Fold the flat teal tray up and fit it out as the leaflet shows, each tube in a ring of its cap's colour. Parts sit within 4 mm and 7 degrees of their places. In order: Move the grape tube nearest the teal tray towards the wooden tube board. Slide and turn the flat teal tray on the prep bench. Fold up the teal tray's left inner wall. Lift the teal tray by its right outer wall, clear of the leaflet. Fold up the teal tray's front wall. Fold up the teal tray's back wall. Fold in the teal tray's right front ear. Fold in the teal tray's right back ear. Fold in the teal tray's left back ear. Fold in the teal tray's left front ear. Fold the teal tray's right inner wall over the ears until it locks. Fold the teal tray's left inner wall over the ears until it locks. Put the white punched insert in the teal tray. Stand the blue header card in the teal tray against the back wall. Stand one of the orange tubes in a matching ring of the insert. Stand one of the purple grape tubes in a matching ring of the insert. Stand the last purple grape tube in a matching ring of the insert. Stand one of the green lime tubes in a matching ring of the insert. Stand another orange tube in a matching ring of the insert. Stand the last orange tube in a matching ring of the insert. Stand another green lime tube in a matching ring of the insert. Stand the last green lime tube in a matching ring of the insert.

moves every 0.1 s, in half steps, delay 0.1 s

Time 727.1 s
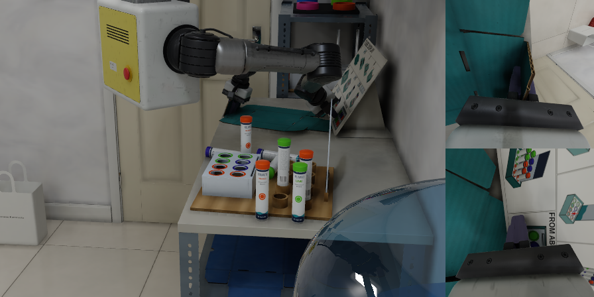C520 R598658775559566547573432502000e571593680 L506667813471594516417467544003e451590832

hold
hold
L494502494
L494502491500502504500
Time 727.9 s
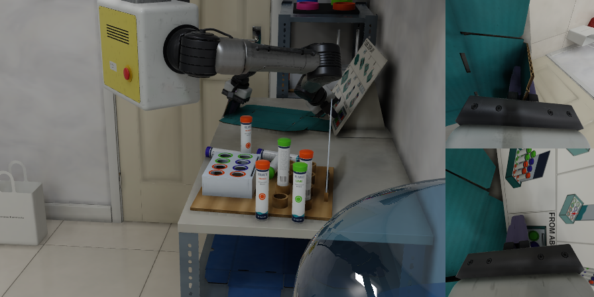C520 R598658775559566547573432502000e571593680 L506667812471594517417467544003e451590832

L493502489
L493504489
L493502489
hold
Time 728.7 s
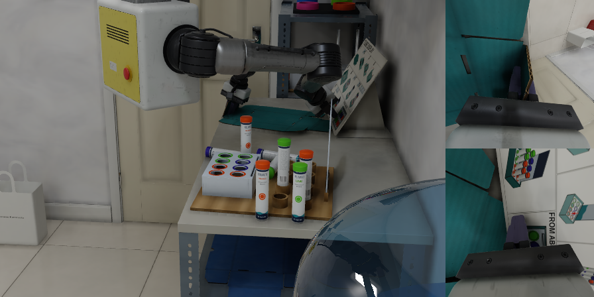C520 R597658775559566547573432502000e571593680 L505667810471594516416467543003e450590832

hold
hold
hold
hold
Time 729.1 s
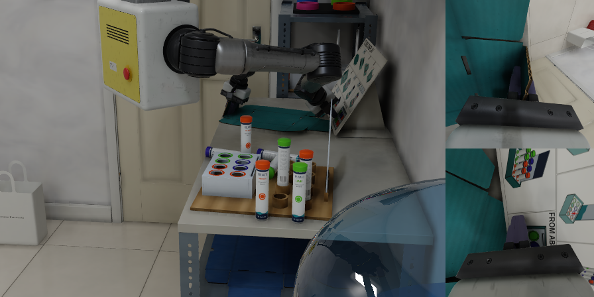C520 R597658775559566547573432502000e571593680 L505667810471594516416467543003e450590832

hold
hold
hold
hold
L495504492
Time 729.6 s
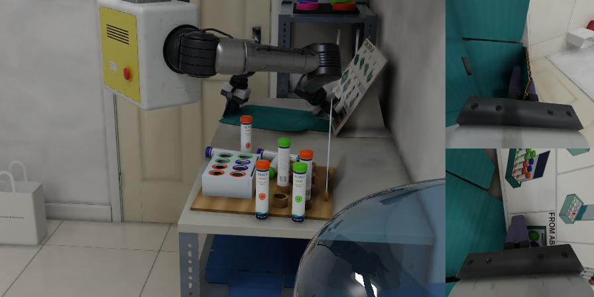C520 R598658775559566547573432502000e571593680 L505667810471594515416467543003e450590832

hold
L495502490
L493502489
L493502489500500504500
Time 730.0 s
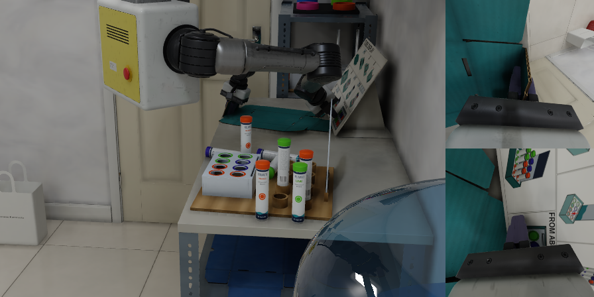C520 R597658775559566547573432502000e571593680 L504667809471594516416467543003e450590832

L493502489
L493502489498500503500
L493502489499500502500
L495502490
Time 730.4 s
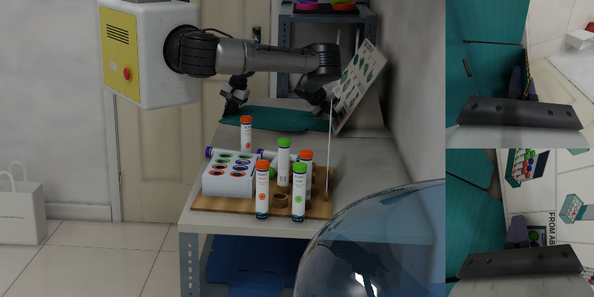C520 R597658775559566547573432502000e571592680 L504667808470594515416467542003e450590832

L495502490
L495502490
hold
hold
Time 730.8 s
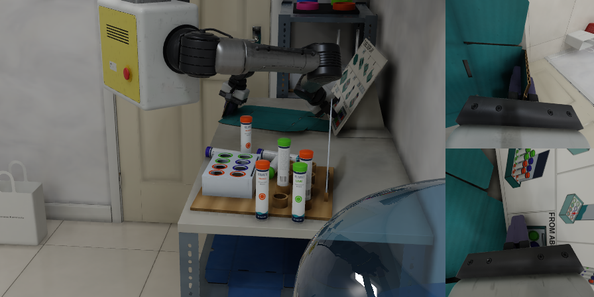C520 R597658775559566547573432502000e571592680 L503667807471594515415467542003e450590832

hold
hold
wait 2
L497502493501500503500
hold
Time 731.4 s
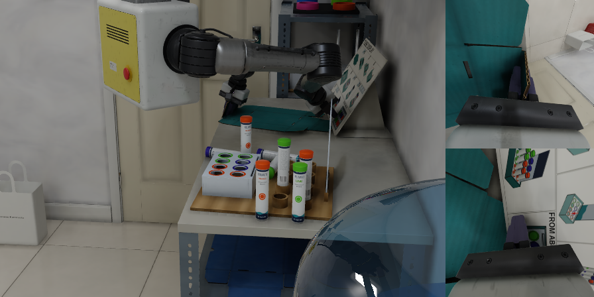C520 R597658775559566547573432502000e571592680 L503667807470594515415467542003e450590832

hold
hold
L497502493
L495502492
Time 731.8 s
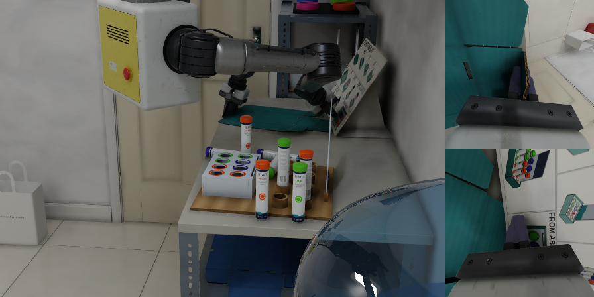C520 R597658775559566547573432502000e571593680 L503667807470594515415466542003e450590832

L495502490
L495502490
L495502490
L495502490498500503500
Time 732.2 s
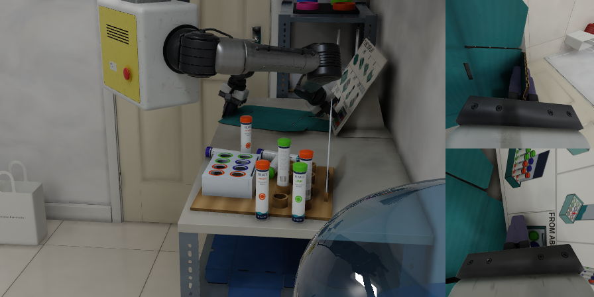C520 R597658775559566547573432502000e571592680 L503667806470594515415467541003e450590832

L494502487
hold
L495502490
L495502490
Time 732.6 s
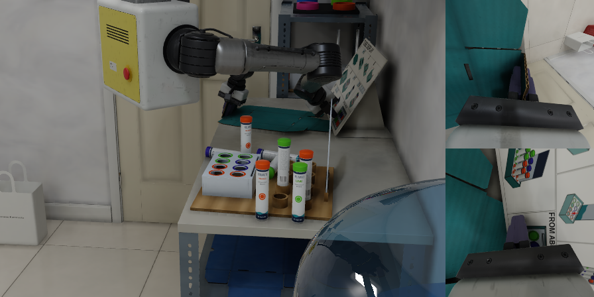C520 R597658775559566547573432502000e571592680 L502667805470594515415467541003e450591832

L495502490
L495502490501502503500
hold
hold
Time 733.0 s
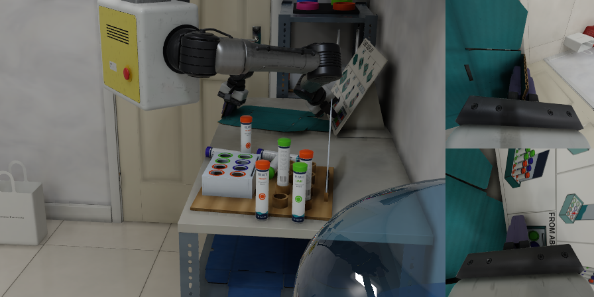C520 R597658775559566547573432502000e571592680 L502667804470594514415467540003e450591832

hold
hold
hold
hold
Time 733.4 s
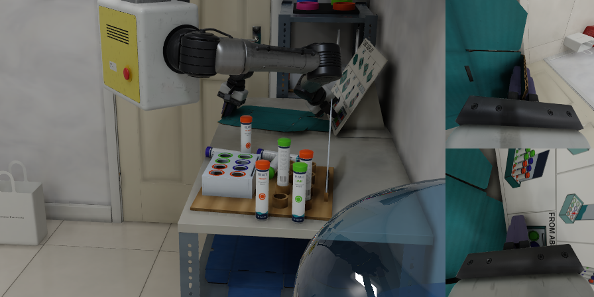C520 R597658775559566547573432502000e571592680 L502667804470594515415467540003e450591832

hold
hold
hold
L497502493e502494501
L496502491
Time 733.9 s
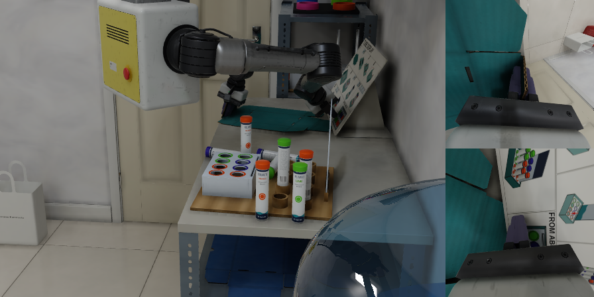C520 R597658775559566547573432502000e571593680 L502667804470594515415467540003e450590832

L495502490
L496502488
L494502487
L494502487499500502500
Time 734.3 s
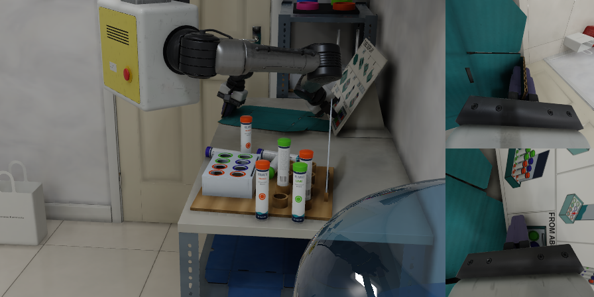C520 R597658775559566547573432502000e571593680 L501667803470594515415466540003e450590832

L494502487
L494502487
L496502488
L496502488
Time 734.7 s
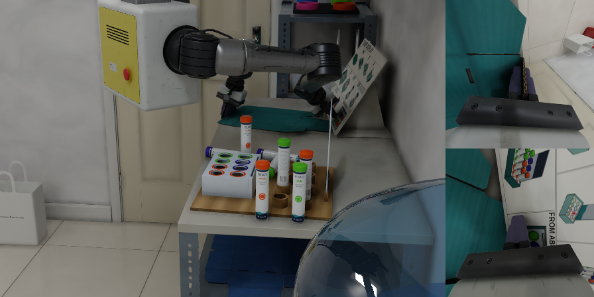C520 R597658775559566547573432502000e571593680 L501667802470594515414467540003e450590832

hold
L496502491
hold
hold
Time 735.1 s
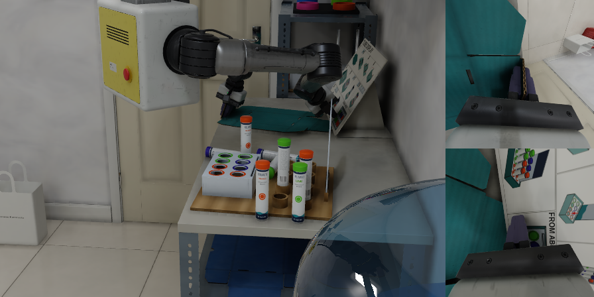C520 R597658775559566547573432502000e571593680 L500667801470594515414467539003e450590832

hold
hold
hold
hold
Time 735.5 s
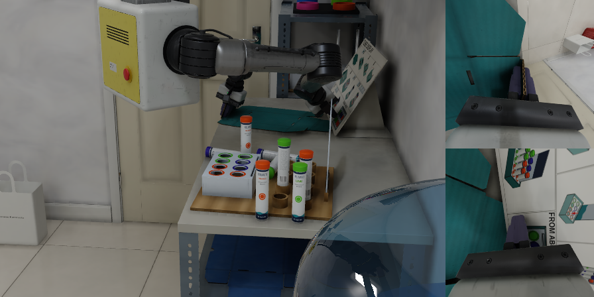C520 R597658775559566547573432502000e571593680 L500667801470594514414467539003e450590832

hold
hold
hold
hold
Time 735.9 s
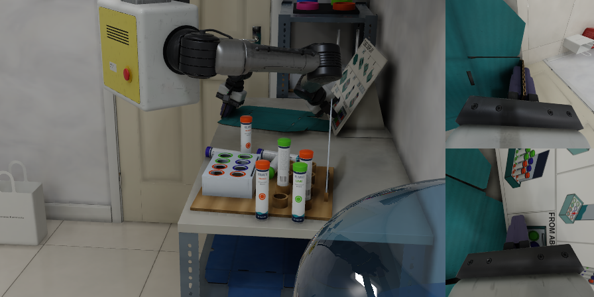C520 R597658775559566547573432502000e571593680 L500667801470594515414467540003e450590832

R531508496 L497500493500502504519
R514504500 L499500497
R496500510e493500515 L502500504
R485496540e480500540 L504498505
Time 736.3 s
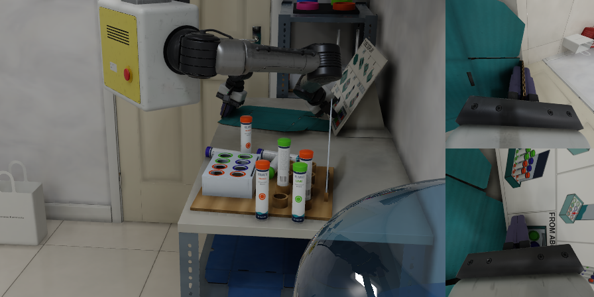C520 R597658776560565546573431502000e571593681 L500666802469594515415465540011e450590832

R481494573e464506565 L510500511
R489496578e459514571 L519502523
R502498562e462514557 L524504541501502503500
R509502539e473512535 L535502562502504504500
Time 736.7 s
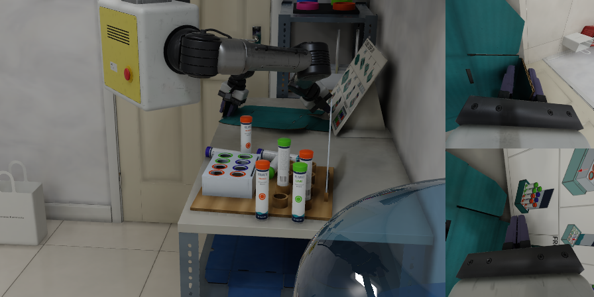C520 R595658790561565546572431502000e563595694 L503666807468594515416465541021e451590832

R512504519e485508517 L541502577504504505500
R516504505e494504506 L542502580503504507500
R516506501 L540502572503502507500
R513502501 L529500548495498509500
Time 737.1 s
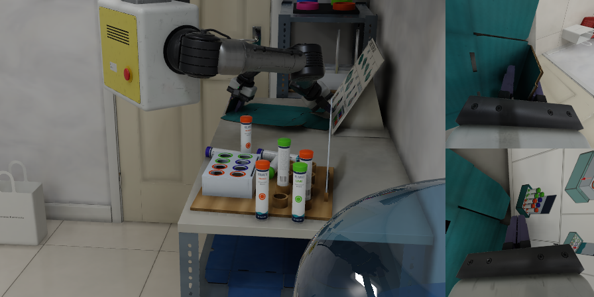C520 R597659793560565546572431502000e561596697 L512666822464592517419460542021e456589830

L513498520485492509500
L505498503478488512500
L501500494474486515500
L501500491472486515500
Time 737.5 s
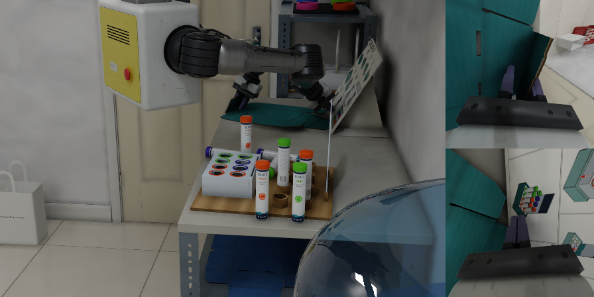C520 R598659793561565546572431502000e561596697 L514665824455589500419459542022e460591829

L497500489472486515500
L497500489471486517500
L496498491471484517500
L497498489471484517500
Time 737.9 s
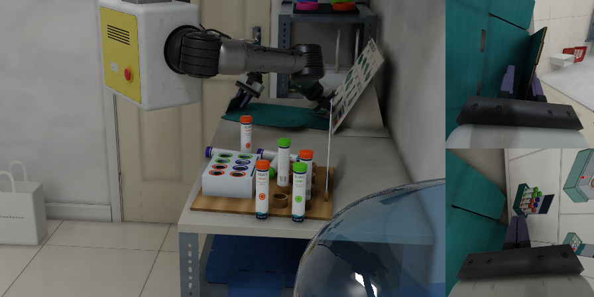C520 R598659793561565546572431502000e561596697 L514664823446581476419459542022e463595826

L496498488472486515500
L496496491472486515500
L497498493474488515500e521516485
L499500494485492509500
